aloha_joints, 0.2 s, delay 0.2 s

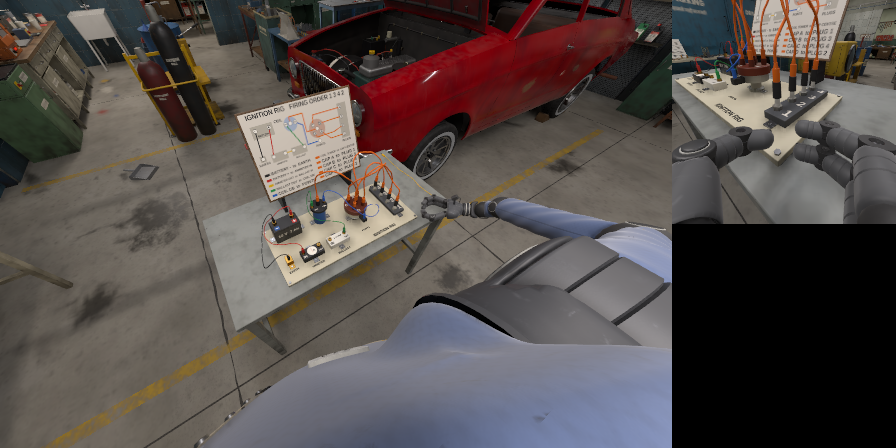R joints -8 68 -21 64 -19 60 131, 614 -743 889, 66 70 -28, 71 -70 -7, 23, tips 0 -23 159, 15 22 160, -15 22 160. Torso joints 914. Base. Camera 121 -44 1722, 56 -26 -79, -43 -90 -1
[-0.138, 1.185, -0.358, 1.115, -0.339, 1.049, 2.278, 0.15, 0.000, -0.023, 0.159, 0.015, 0.022, 0.160, -0.015, 0.022, 0.160, 0.914, 0.000, 0.000, 0.000]

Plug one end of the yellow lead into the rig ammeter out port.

[0.099, 1.232, -0.615, 1.006, -0.451, 1.076, 2.219, 0.15, 0.000, -0.024, 0.159, 0.015, 0.022, 0.160, -0.015, 0.022, 0.160, 0.914, 0.000, 0.000, 0.000]
